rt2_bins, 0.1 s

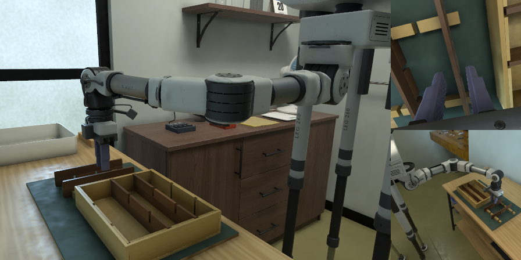R 766 -261 881, 0 0 -100, -11 99 0, 26. Base. Camera 950 529 1166, -50 -83 -23, -86 51 2

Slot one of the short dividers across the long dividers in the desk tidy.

0 128 128 120 128 128 128 194 128 128 128
